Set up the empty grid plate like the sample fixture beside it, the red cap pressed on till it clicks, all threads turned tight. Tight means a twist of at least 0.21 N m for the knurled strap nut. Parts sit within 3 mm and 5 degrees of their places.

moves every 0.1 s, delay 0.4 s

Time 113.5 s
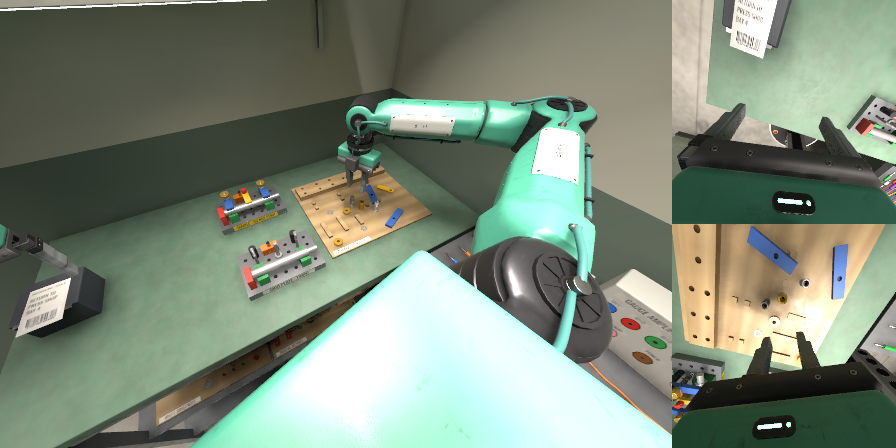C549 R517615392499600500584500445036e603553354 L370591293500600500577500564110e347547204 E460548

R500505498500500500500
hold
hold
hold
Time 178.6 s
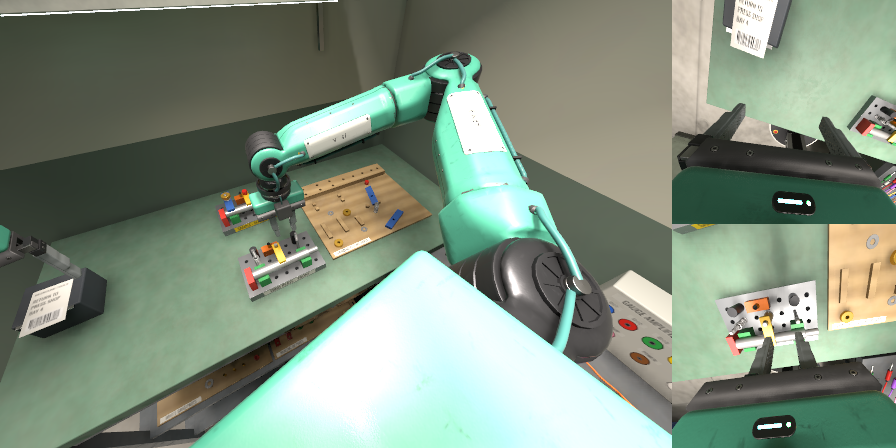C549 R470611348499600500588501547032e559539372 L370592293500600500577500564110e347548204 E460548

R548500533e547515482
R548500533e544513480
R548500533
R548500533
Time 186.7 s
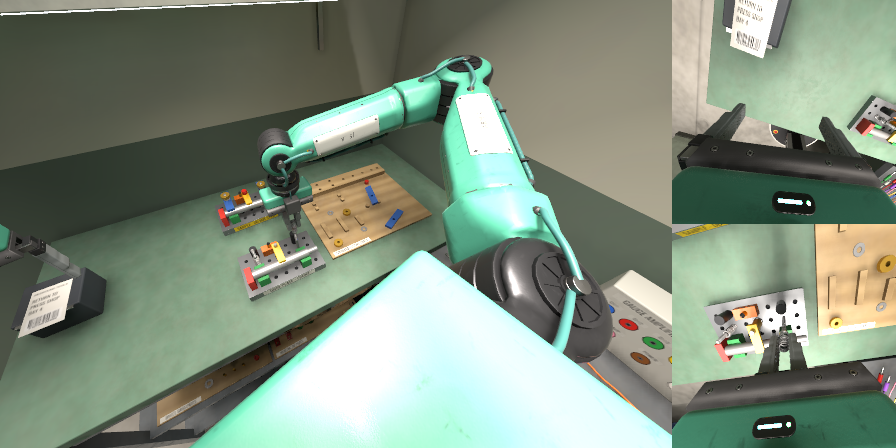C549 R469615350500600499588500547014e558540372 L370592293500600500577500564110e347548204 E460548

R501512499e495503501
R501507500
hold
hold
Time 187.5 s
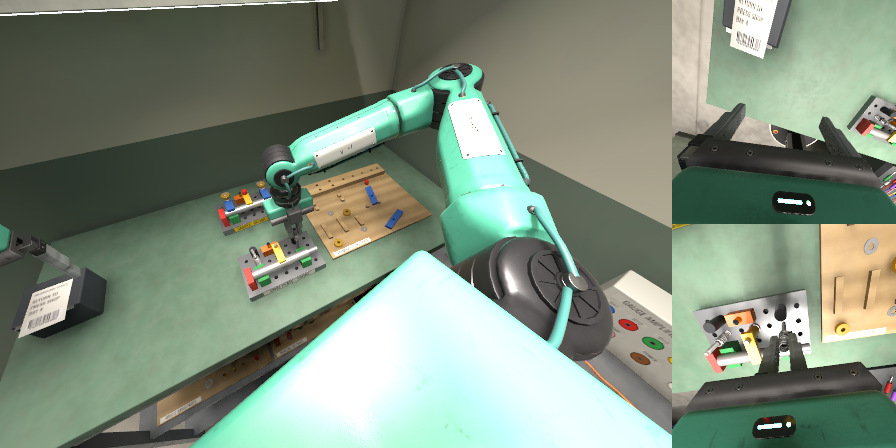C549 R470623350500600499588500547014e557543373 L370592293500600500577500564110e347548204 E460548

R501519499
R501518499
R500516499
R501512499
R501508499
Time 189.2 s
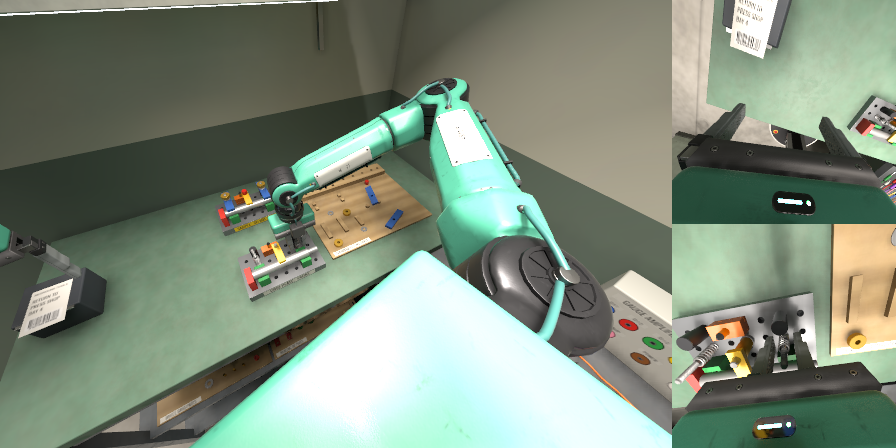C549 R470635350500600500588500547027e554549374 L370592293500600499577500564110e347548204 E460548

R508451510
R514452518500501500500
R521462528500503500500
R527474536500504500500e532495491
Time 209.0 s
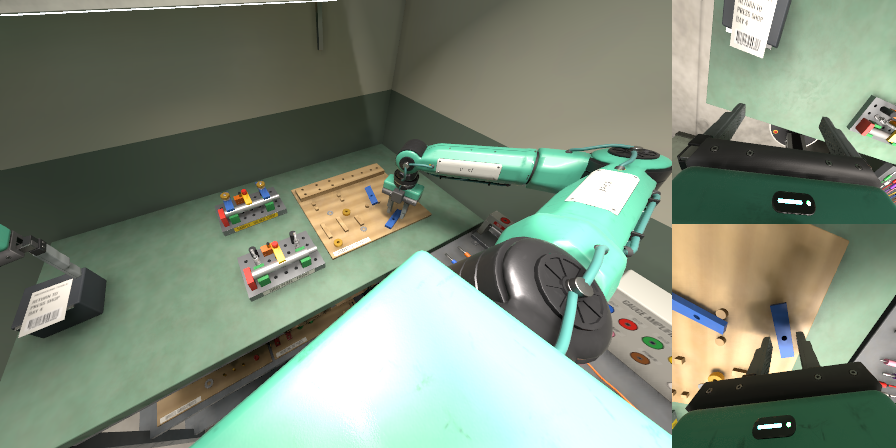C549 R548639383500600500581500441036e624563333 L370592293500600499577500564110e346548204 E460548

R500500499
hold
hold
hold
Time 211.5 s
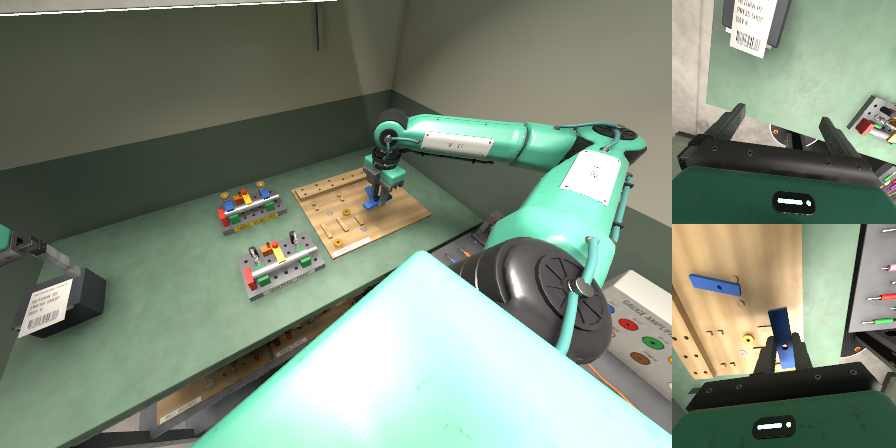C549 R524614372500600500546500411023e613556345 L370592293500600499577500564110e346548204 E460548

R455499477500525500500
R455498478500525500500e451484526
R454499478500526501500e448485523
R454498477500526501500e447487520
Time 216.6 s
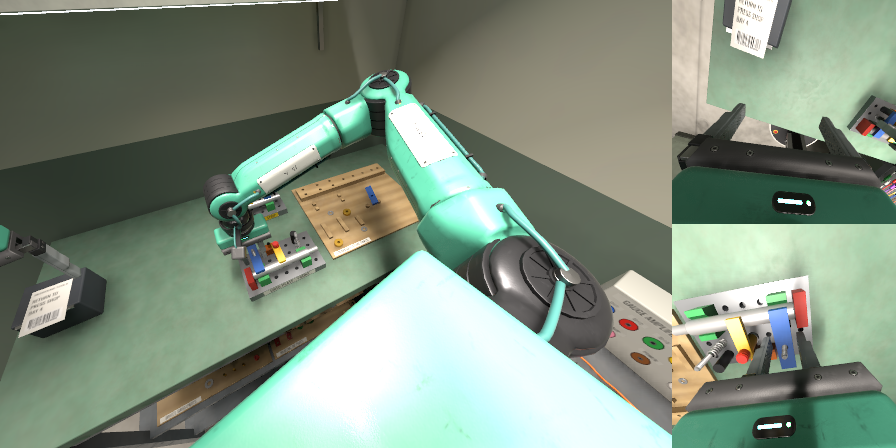C549 R444629334500600500412500452036e524545372 L370592293500600500577500564110e347548204 E460548

R530469528501504497500
R537481536502505495500
R541492539502505494500
R542499539502505494500e538502500
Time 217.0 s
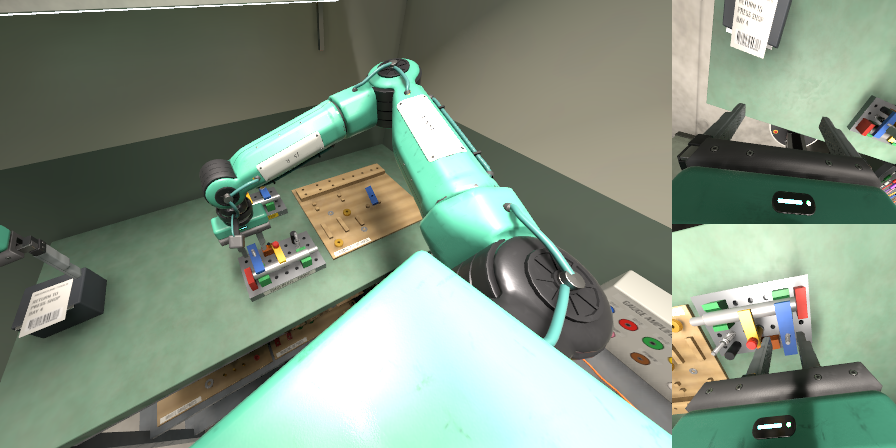C549 R447617337500600500412500452036e532538372 L370592293500600500577500564110e347548204 E460548

R542502539502505494500e536503499
R542503539502505495500e534503497
R541503539502504495500
R541503539502504495500
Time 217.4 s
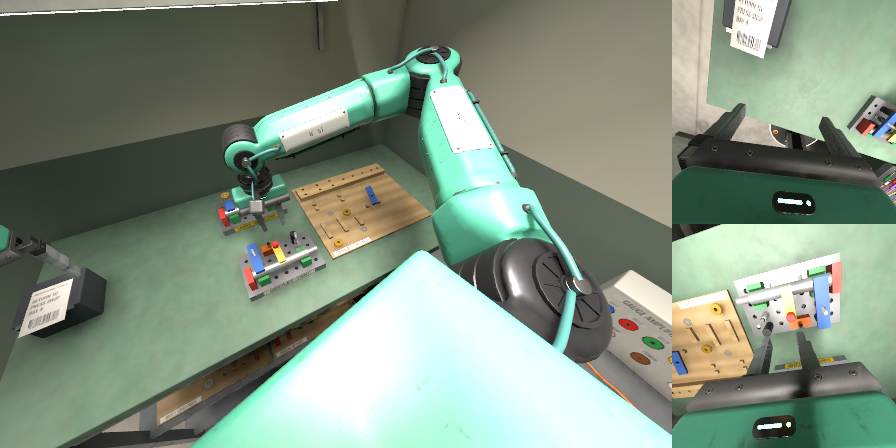C549 R462610351507600502409507458036e549536372 L370592293500600500577500564110e347548204 E460548

R541503539502505495500
R541503539503505494500
R541502539503504494500e523503494
R541502539502504495500e523502493
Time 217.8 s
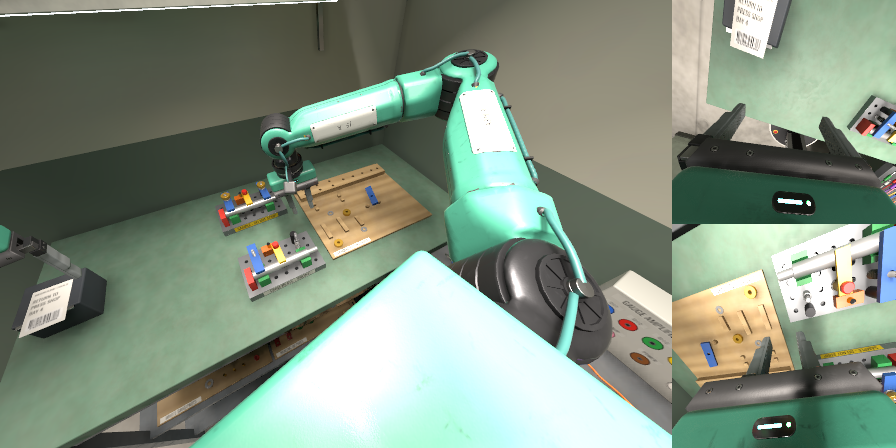C549 R479612368514599504408515464036e564539371 L370592293500600500577500564110e347548204 E460548

R541502539502505495500
R541504538502505495500
R541507537502505494500
R541513535503504494500
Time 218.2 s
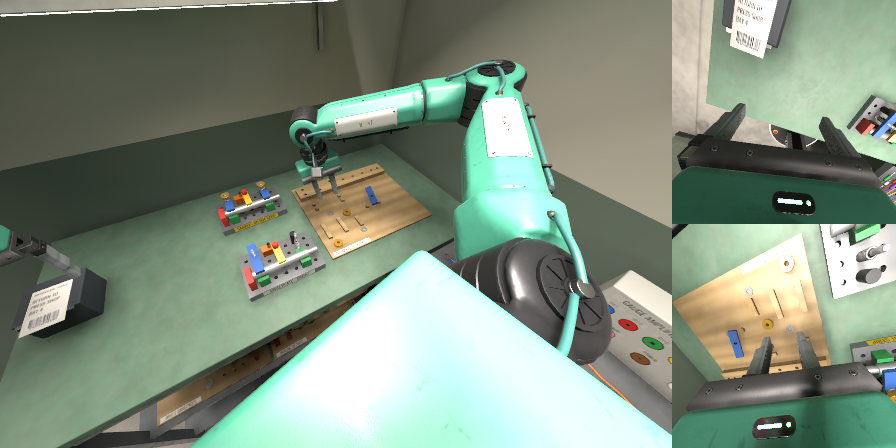C549 R496613385522597506407522471036e576541367 L370592293500600500577500564110e347548204 E460548

R539520532503504495500e509506497
R535527526502503497500
R528532518
R520530510
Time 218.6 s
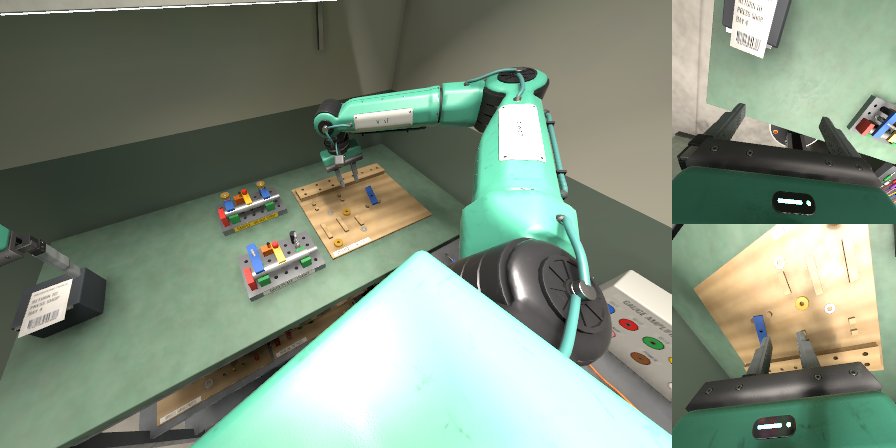C549 R514616401529595506407530479036e583544365 L370592293500600500577500564110e347548204 E460548

R512522504
R506511501
R502504499
hold
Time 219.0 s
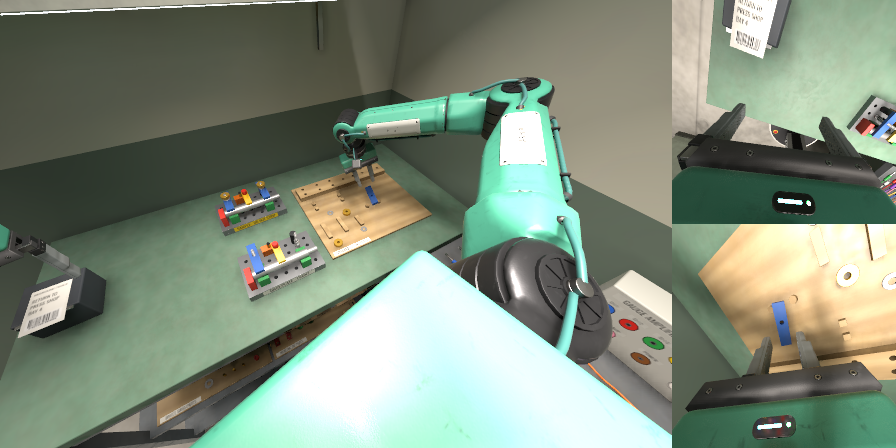C549 R527628411533594506408534482036e587548364 L370592293500600499577500564110e347548204 E460548

hold
hold
hold
hold
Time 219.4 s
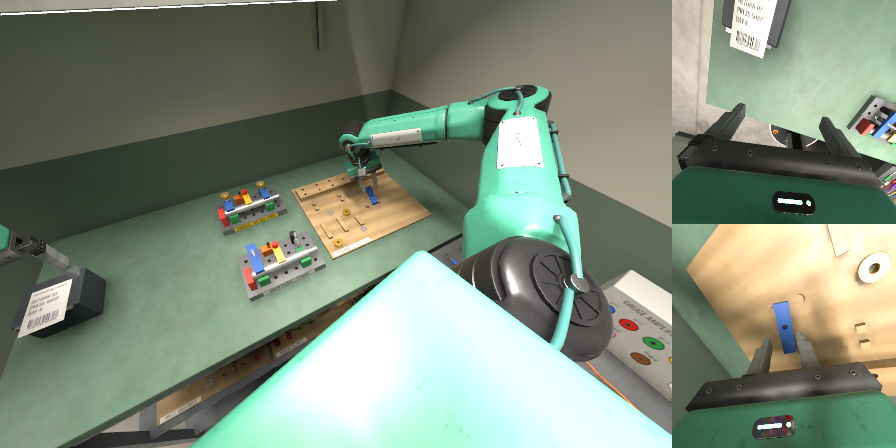C549 R529633412533594507408534482036e587549364 L370592293500600499577500564110e347548204 E460548

R499498497
hold
hold
hold
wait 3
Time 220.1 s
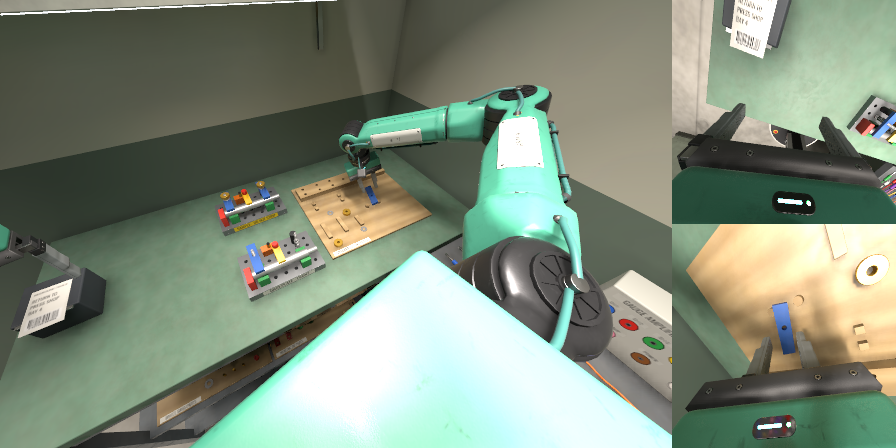C549 R529633412533594507408534482036e587549364 L370592293500600499577500564110e347548204 E460548

R501504500500500498494
R502510502501500497500e491508505
R503515502501500497500e493510504
R505515501
R505511501
R503507500
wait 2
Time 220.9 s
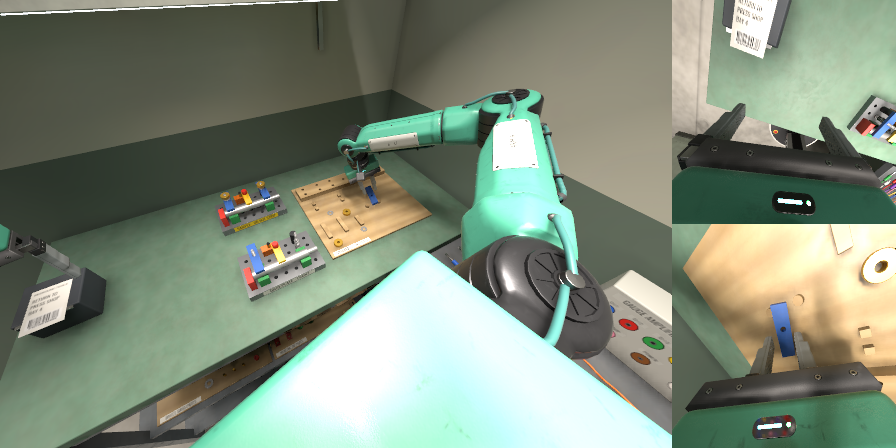C549 R530638413536593507409537483030e585552365 L370592293500600499577500564110e347548204 E460548

hold
hold
R501499499
hold
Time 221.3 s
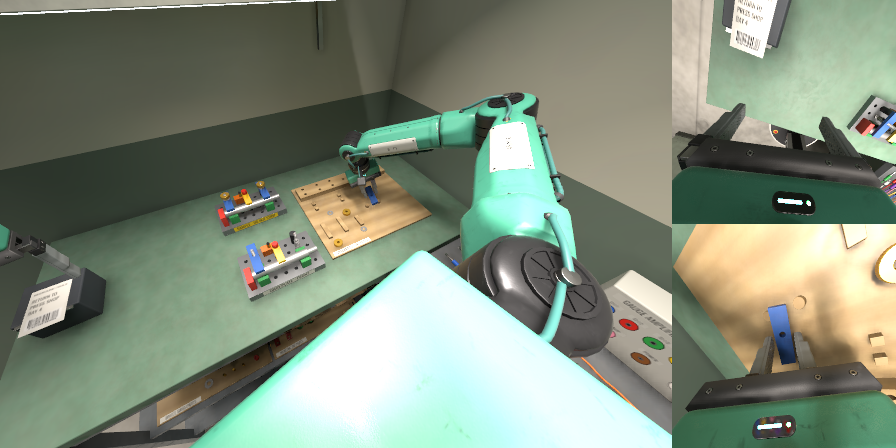C549 R531641413536593507409537483030e585553365 L370592293500600499577500564110e347548204 E460548

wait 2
R500498498500500500470
hold
R500499499
hold
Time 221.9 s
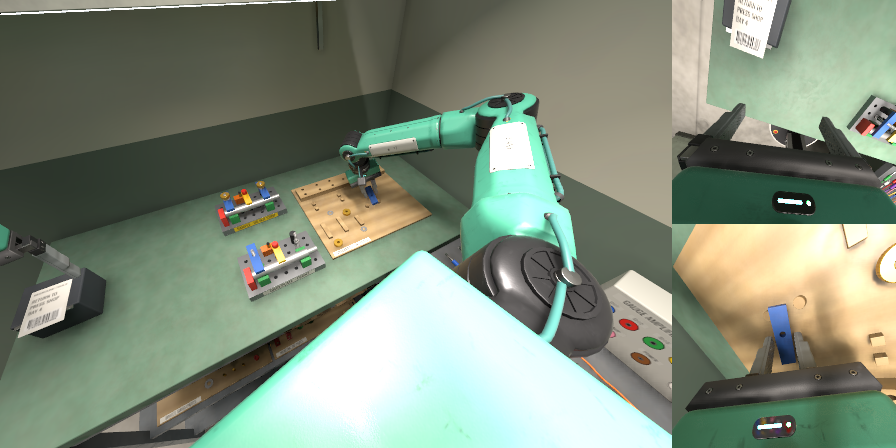C549 R531641413536593507409537483030e585553365 L370592293500600499577500564110e347548204 E460548

hold
hold
R500493499
R500483499
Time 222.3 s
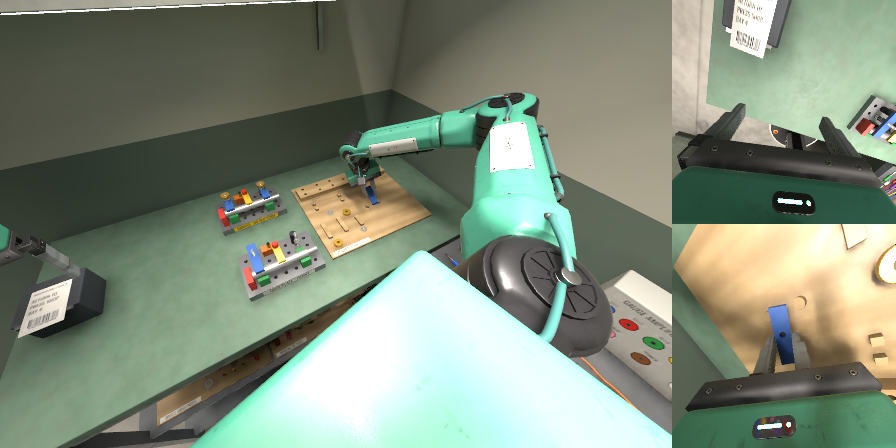C549 R531641413536593507409537483023e585553365 L370592293500600499577500564110e347548204 E460548

R498470497
R495457493
R492453489500497500500
R488458486499493500500
R487469486498486500500
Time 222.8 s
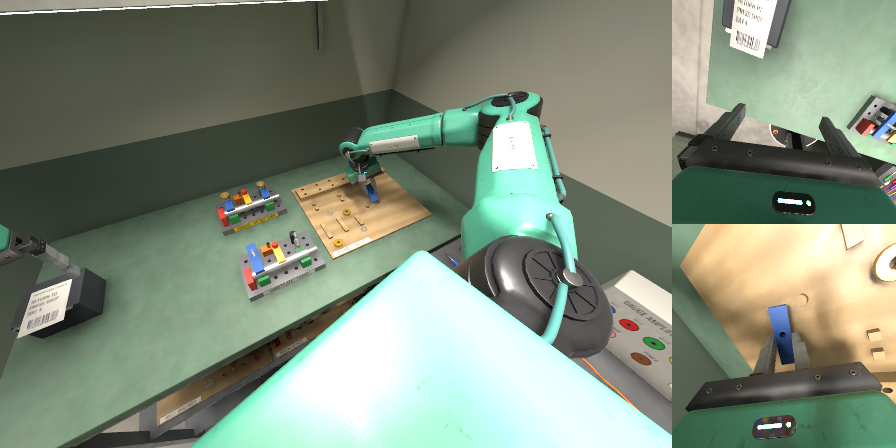C549 R531635413536593507409537483023e587552364 L370592293500600499577500564110e347548203 E460548

R488480488497479501500e502492498
R489487489497475501500
R489490488497474502500
R487492487497474502500
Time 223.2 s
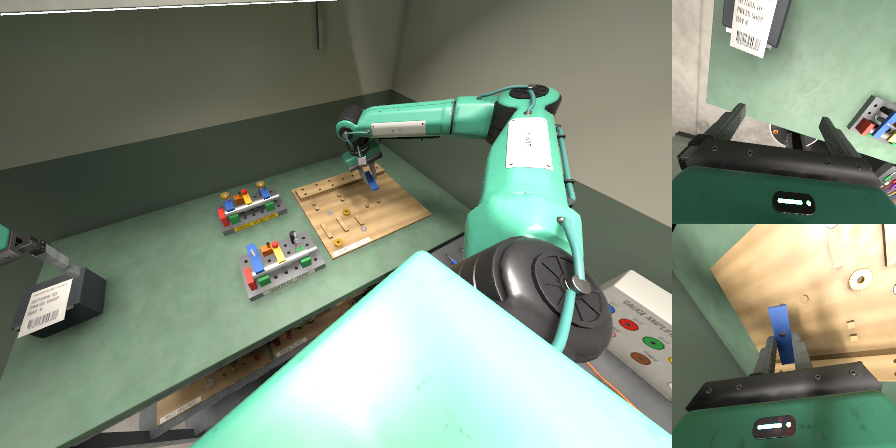C549 R526618408535593510411536472023e590548362 L370592293500600499577500564110e347548204 E460548

R486493486497474502500
R485494485497474502500
R485496484497474502500
R484497483497474501500
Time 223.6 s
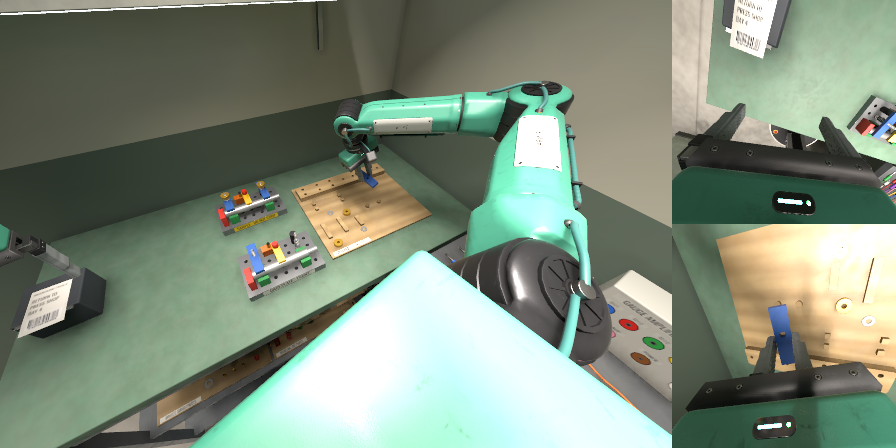C549 R522614404527595518427532440023e593547361 L370592293500600499577500564110e347548204 E460548

R483498483497474501500e500496500
R482498482496474502500
R482498481496474502500
R483499481497474502500
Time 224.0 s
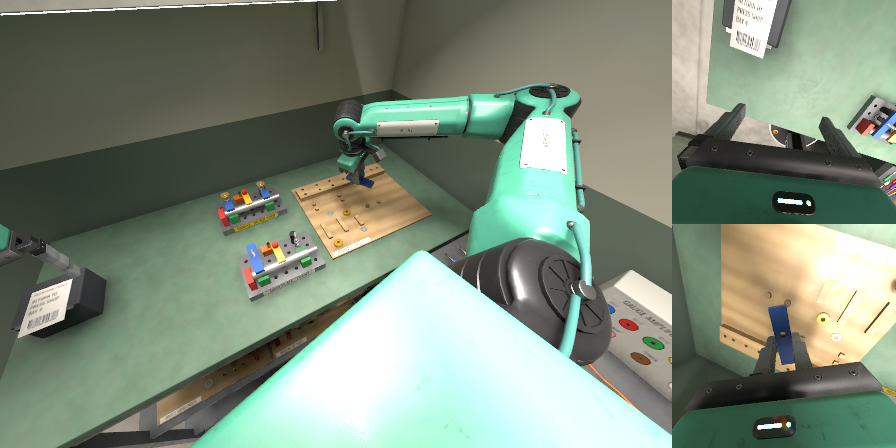C549 R515613398517596522454528416023e594548360 L370592293500600499577500564110e347548204 E460548

R483499481497474502500
R483499481497474502500
R483499481497474502500
R484499481497474501500e494497503
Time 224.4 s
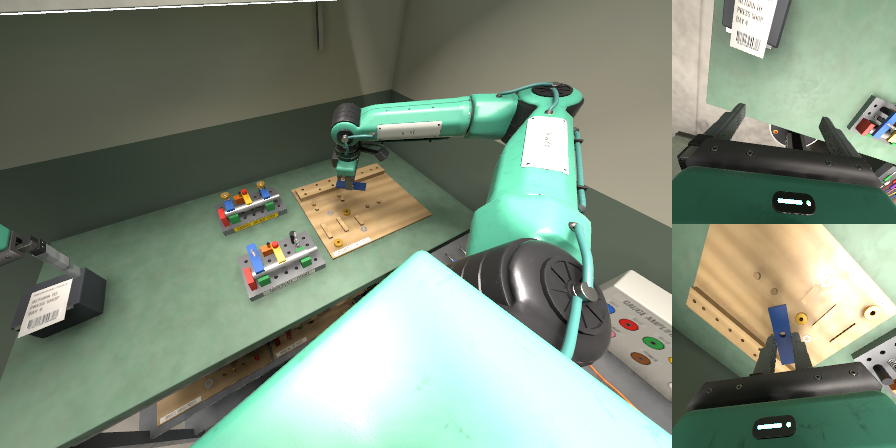C549 R508613391506597522489523403023e595547359 L370592293500600499577500564110e347548204 E460548

R484498480497474500500e492495504
R483498480497474499500e489495506
R484499480498474498500e486496507
R485499481499474497500e483495508
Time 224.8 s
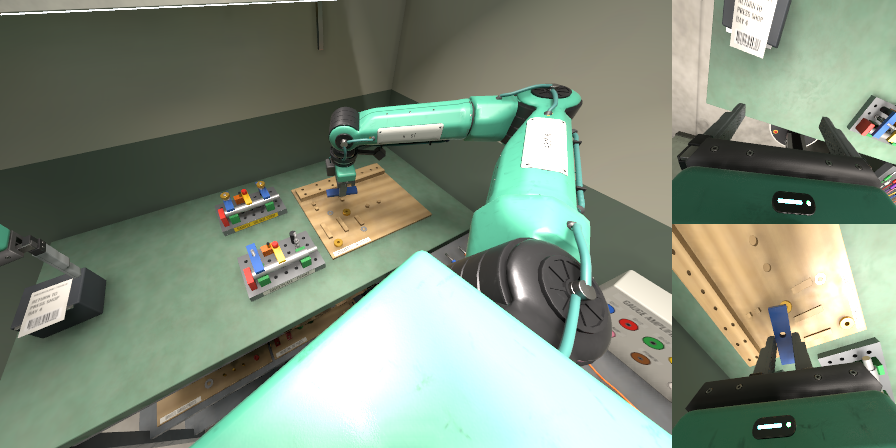C549 R501613383496598518525519405023e594547360 L370592293500600499577500564110e347548204 E460548

R485499481499474497500e482495508
R485498481498474497500e481495508
R485498481498474496500e481493508
R485498481499474496500
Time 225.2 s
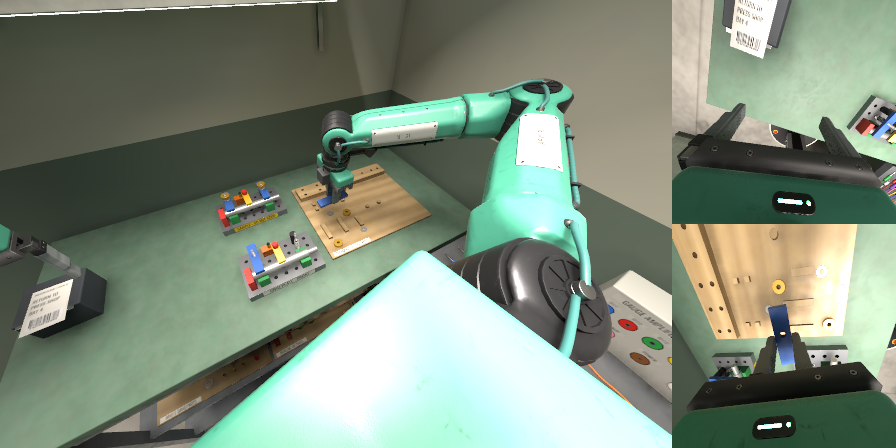C549 R494614375493599513559515421023e590546362 L370592293500600499577500564110e347548204 E460548

R485499481499474497500
R486499481499474497500
R486499481498474497500
R487499482498473497500
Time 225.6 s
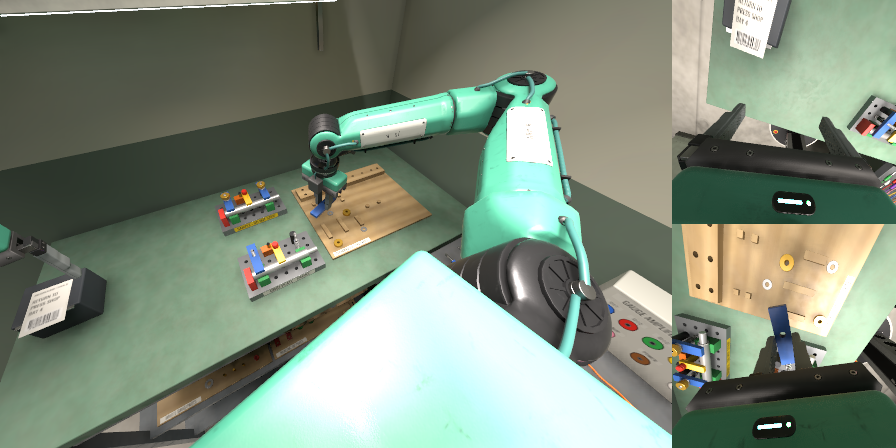C549 R487613368494599508585509449023e582543365 L370592293500600499577500564110e347548204 E460548

R488499483499474497500e478494506
R489499485499474496500e478493506
R489499486499474496500e478496506
R490500487498474497500e479497504
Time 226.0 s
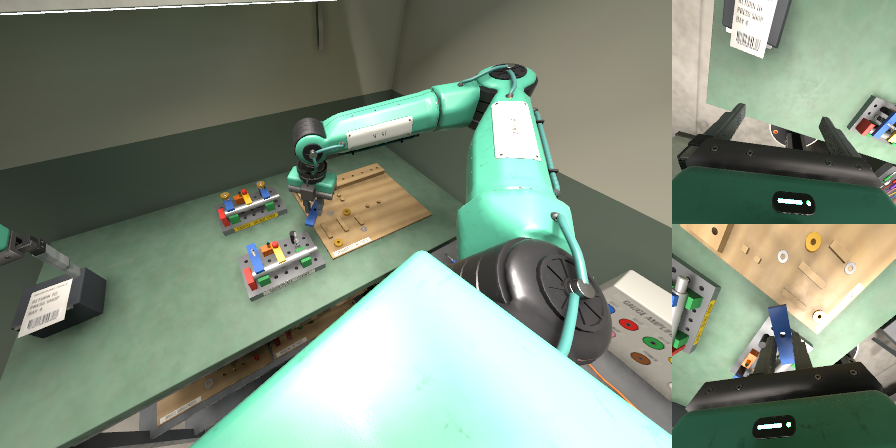C549 R481613361496600504599505485023e574542368 L370592293500600499577500564110e347548204 E460548

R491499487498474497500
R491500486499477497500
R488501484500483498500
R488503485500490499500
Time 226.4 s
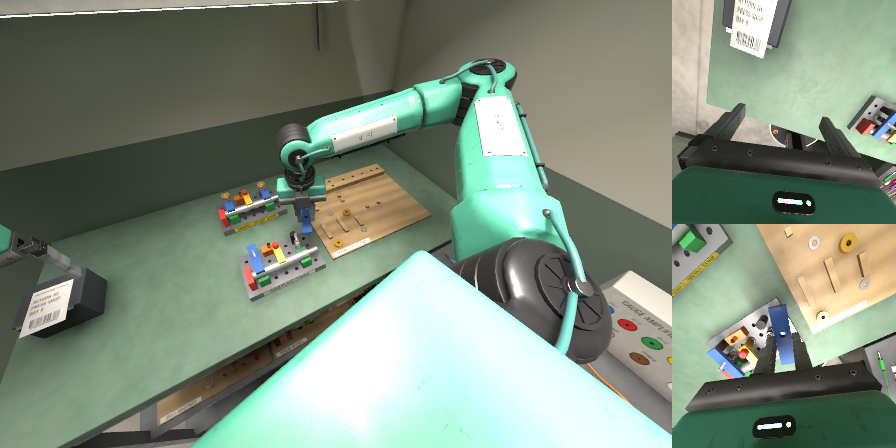C549 R477614355500600501597500523023e566540370 L370592293500600499577500564110e347548204 E460548

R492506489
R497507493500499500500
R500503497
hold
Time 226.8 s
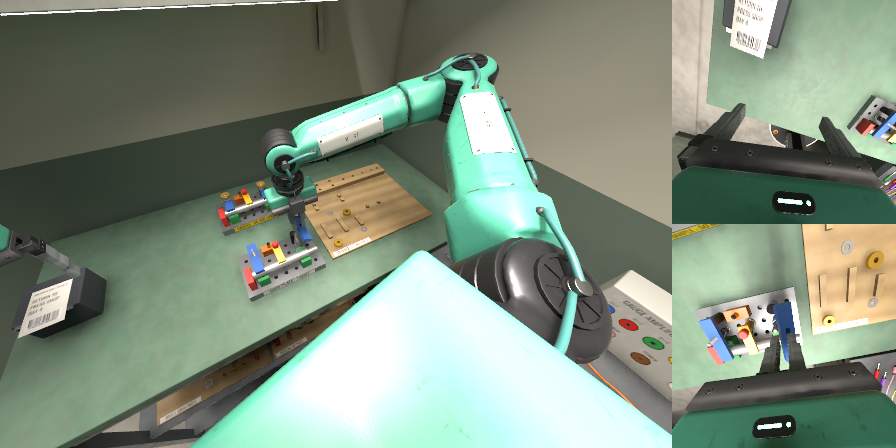C549 R472615349503600501588497547000e558539372 L370592293500600500577500564110e347548204 E460548

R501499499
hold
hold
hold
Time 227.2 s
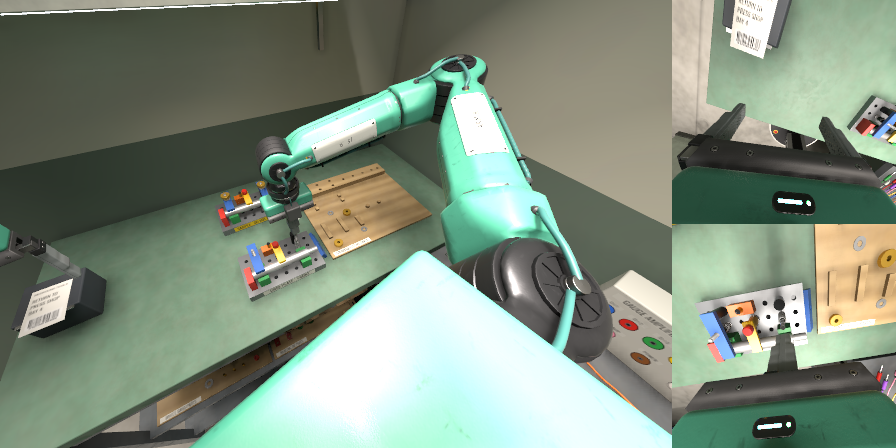C549 R471617348503600501588497548000e556539372 L370592293500600499577500564110e347548204 E460548

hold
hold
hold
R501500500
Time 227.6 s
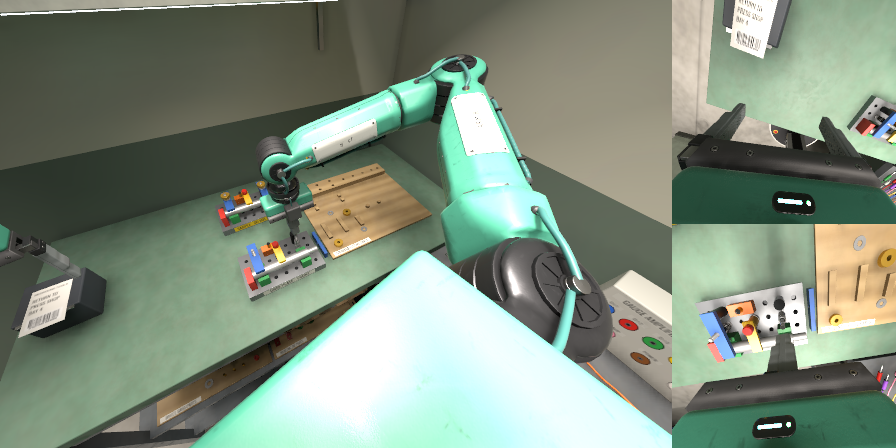C549 R471617348503600501588497548000e556539372 L370592293500600500577500564110e347548204 E460548

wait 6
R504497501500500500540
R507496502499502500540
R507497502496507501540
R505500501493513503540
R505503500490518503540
